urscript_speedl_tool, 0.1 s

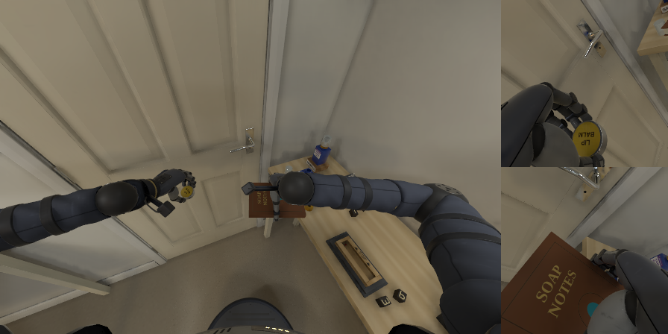R 81 481 319, 0 100 0, -1 0 100, 96, tips 17 -26 116, 21 113 120, 4 113 121, -12 112 119, -28 105 102. L -214 466 336, 10 97 24, -36 26 -90, 40, tips 16 -17 124, 22 -72 126, 4 -72 126, -12 -65 122, -28 -67 110. Base. Head 0 46. Camera 647, 0 72 70, 100 0 0

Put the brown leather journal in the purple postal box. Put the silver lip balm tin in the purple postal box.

speedl(in_tool([0.001, 0.003, 0.002, 0.00, 0.00, 0.00]), a=5) # right
rq_move(0) # right
set_thumb([0.000, 0.000, 0.000]) # right
set_index([0.000, 0.000, 0.000]) # right
set_middle([0.000, 0.000, 0.000]) # right
set_ring([0.000, 0.000, 0.000]) # right
set_little([0.000, 0.000, 0.000]) # right
speedl(in_tool([0.006, 0.001, 0.006, 0.00, 0.00, 0.00]), a=5) # left
rq_move(188) # left
set_thumb([0.000, 0.000, 0.000]) # left
set_index([0.000, 0.000, 0.000]) # left
set_middle([0.000, 0.000, 0.000]) # left
set_ring([0.000, 0.000, 0.000]) # left
set_little([0.000, 0.000, 0.000]) # left
set_base([-0.001, 0.000, 0.42])
set_head([0.00, 0.00])
